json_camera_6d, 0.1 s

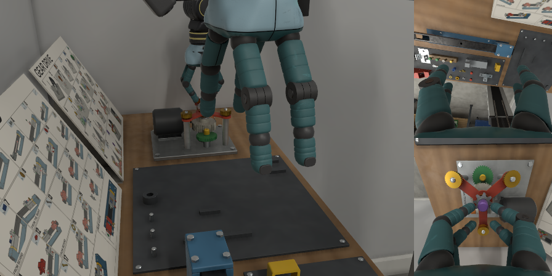R -12 -113 1047, 2 92 39, -99 8 -15, 25, tips 18 -20 131, 19 20 131, -19 20 131, -19 -20 131. L 38 -13 362, 2 92 39, -31 -37 88, 112, tips 19 66 131, 19 -66 131, -19 -66 131, -19 66 131. Base. Camera 1286, -2 -92 -39
{"right": {"position": [-0.012, -0.113, 1.047], "rotation": [0.166, 0.382, -0.909, -0.986, 0.078, -0.147], "gripper": 0.025, "thumb": [0.018, -0.020, 0.131], "index": [0.019, 0.020, 0.131], "middle": [-0.019, 0.020, 0.131], "ring": [-0.019, -0.020, 0.131]}, "left": {"position": [0.038, -0.013, 0.362], "rotation": [-0.952, 0.136, -0.276, -0.307, -0.367, 0.878], "gripper": 0.112, "thumb": [0.019, 0.066, 0.131], "index": [0.019, -0.066, 0.131], "middle": [-0.019, -0.066, 0.131], "ring": [-0.019, 0.066, 0.131]}, "base": [0.000, 0.000, 0.000]}

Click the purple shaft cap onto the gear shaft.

{"right": {"position": [-0.012, -0.112, 1.048], "rotation": [0.166, 0.383, -0.909, -0.986, 0.077, -0.148], "gripper": 0.025, "thumb": [0.018, -0.020, 0.131], "index": [0.019, 0.020, 0.131], "middle": [-0.019, 0.020, 0.131], "ring": [-0.019, -0.021, 0.131]}, "left": {"position": [0.038, -0.013, 0.362], "rotation": [-0.952, 0.137, -0.275, -0.307, -0.368, 0.878], "gripper": 0.112, "thumb": [0.019, 0.066, 0.131], "index": [0.019, -0.066, 0.131], "middle": [-0.019, -0.066, 0.131], "ring": [-0.019, 0.066, 0.131]}, "base": [0.000, 0.000, 0.000]}
